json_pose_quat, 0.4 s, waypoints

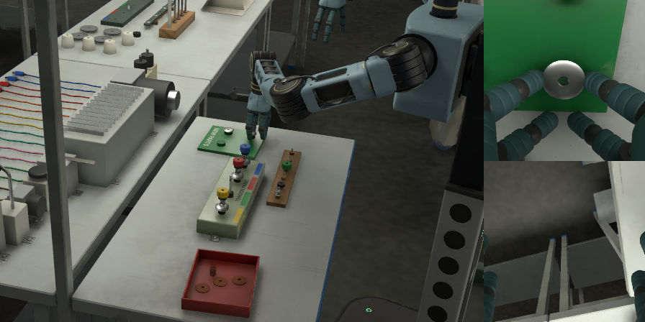R 426 -206 284, 0 0 -100, 0 100 0, 112, tips 19 -66 131, 19 66 131, -19 66 131, -19 -66 131. L 511 62 28, 0 0 -100, 26 -96 0, 27, tips 18 21 131, 19 -22 131, -19 -13 128, -19 10 128. Base. Camera -331 1830 981, 40 -79 -47, -88 -48 6
{"right": {"position": [0.426, -0.206, 0.284], "rotation": [0.001, 0.000, -1.000, 0.000], "gripper": 0.112, "thumb": [0.019, -0.066, 0.131], "index": [0.019, 0.066, 0.131], "middle": [-0.019, 0.066, 0.131], "ring": [-0.019, -0.066, 0.131]}, "left": {"position": [0.511, 0.062, 0.028], "rotation": [0.001, -0.991, -0.133, 0.000], "gripper": 0.027, "thumb": [0.018, 0.021, 0.131], "index": [0.019, -0.022, 0.131], "middle": [-0.019, -0.013, 0.128], "ring": [-0.019, 0.010, 0.128]}, "base": [0.000, 0.000, 0.000]}

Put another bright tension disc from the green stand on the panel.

{"right": {"rotation": [0.000, 0.000, -1.000, 0.000]}, "left": {"position": [0.501, 0.092, 0.080], "gripper": 0.012, "thumb": [0.018, 0.014, 0.129], "index": [0.019, -0.011, 0.128], "middle": [-0.019, -0.012, 0.128]}}
